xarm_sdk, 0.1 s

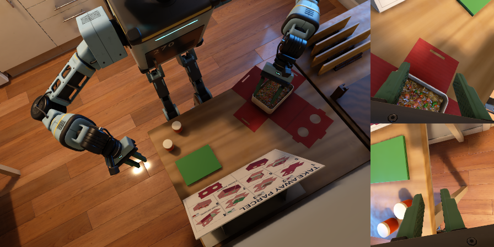R 457 -338 113, 32 36 -88, 11 -93 -35, 24. L 457 206 103, 29 -63 -72, -82 -55 15, 62. Base. Camera 804 -209 1038, -39 9 -91, 46 88 -11
right.set_servo_cartesian([457.1, -338.2, 112.7, -158.4, -19.8, -0.8])
right.set_gripper_position(188)
left.set_servo_cartesian([457.2, 205.9, 103.2, 168.5, -42.8, -48.6])
left.set_gripper_position(480)
base.move(0.0, 0.0, 0.0)

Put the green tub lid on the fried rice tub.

right.set_servo_cartesian([476.5, -315.3, 101.7, -158.4, -19.9, -0.9])
left.set_servo_cartesian([474.5, 155.0, 105.5, 164.3, -39.0, -37.4])
left.set_gripper_position(361)
base.move(-0.1, 0.1, 0.0)
